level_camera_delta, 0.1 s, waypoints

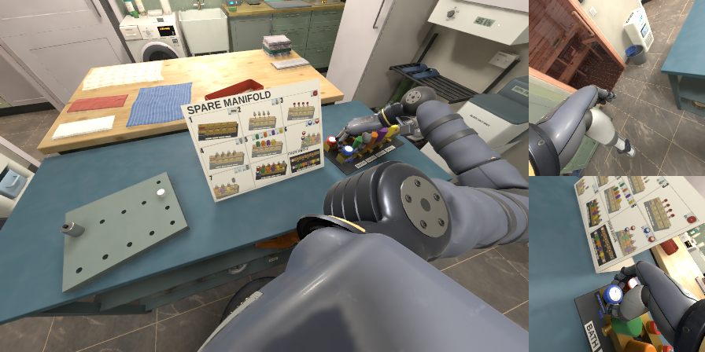R 305 446 467, 0 100 0, -93 0 36, 34, tips 15 21 125, 24 70 125, 7 70 125, -11 43 56, -22 42 51. L -568 286 -297, 0 100 0, 96 0 -27, 96, tips 15 12 123, 21 -106 124, 4 -106 125, -13 -107 122, -28 -104 102. Base. Head -45 52. Camera 525, 0 79 61, 100 0 0

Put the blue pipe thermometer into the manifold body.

R502485499500499500507t500497499i500504500m500503500r501500500l501498502 L500500500500501500500 B500500500 E501500
